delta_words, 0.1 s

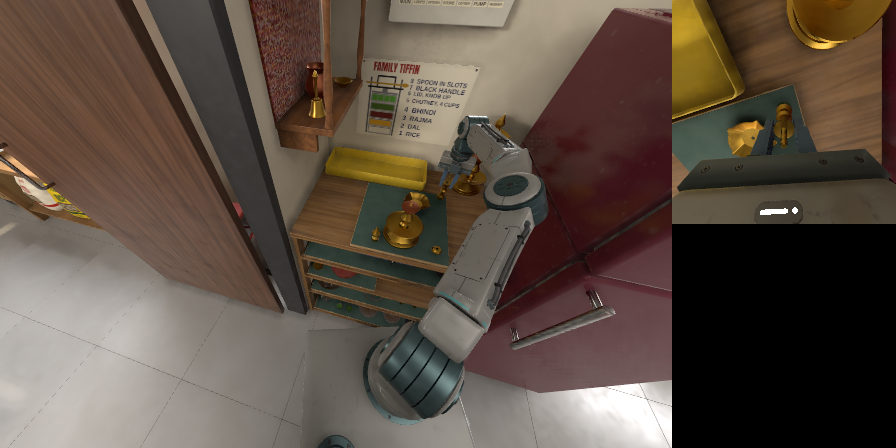R 434 568 688, 0 100 0, 88 0 -48, 27. Base. Camera 671, 0 76 65, 100 0 0

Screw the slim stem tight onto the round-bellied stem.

R left 15 up 34 near 15 ccw 3 close 10 B500500500
